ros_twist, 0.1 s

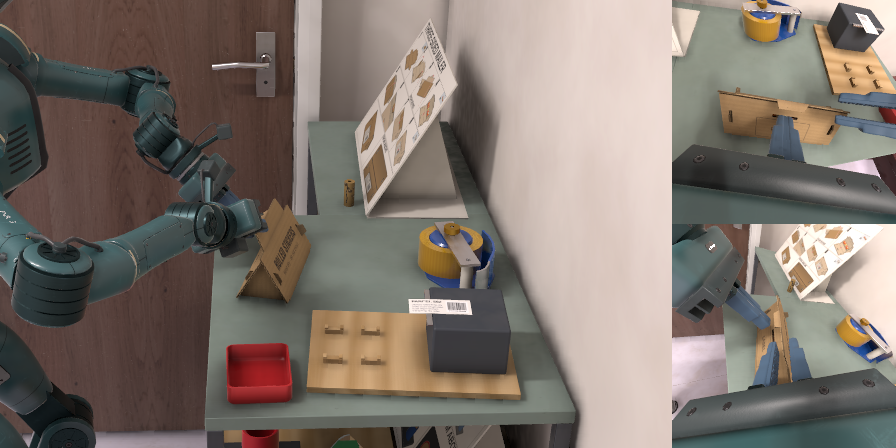R 484 -106 113, 52 73 -44, 82 -29 50, 16. L 486 -28 88, 70 -31 -64, -40 -91 1, 0. Base. Camera 309 -1665 904, 17 88 -45, 98 -18 3

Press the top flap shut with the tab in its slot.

right_twist: {linear: {x: 0.049, y: -0.099, z: 0.032}, angular: {x: -0.43, y: -0.10, z: 0.26}}
right_gripper: {position: 0.021}
left_twist: {linear: {x: 0.007, y: 0.028, z: 0.060}, angular: {x: -0.04, y: -0.03, z: -0.64}}
left_gripper: {position: 0.000}
cmd_vel: {linear: {x: 0.000, y: 0.000}, angular: {z: 0.00}}
